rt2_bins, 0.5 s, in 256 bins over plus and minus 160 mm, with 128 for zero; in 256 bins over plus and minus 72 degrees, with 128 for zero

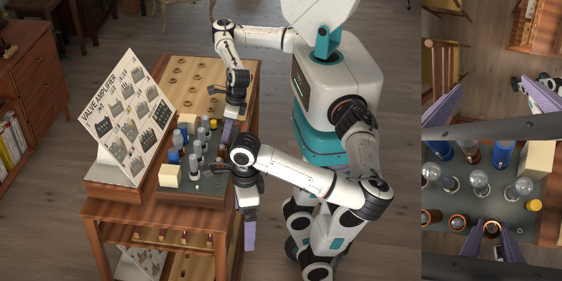R 374 -87 101, 20 -6 -98, -30 -95 0, 32. L 399 441 248, 0 0 -100, 0 -100 0, 128. Base. Camera 546 1246 1233, -7 -76 -65, -99 12 -4

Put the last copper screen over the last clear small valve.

0 128 128 126 128 128 128 255 128 128 128 128 128 128 0 128 128 128
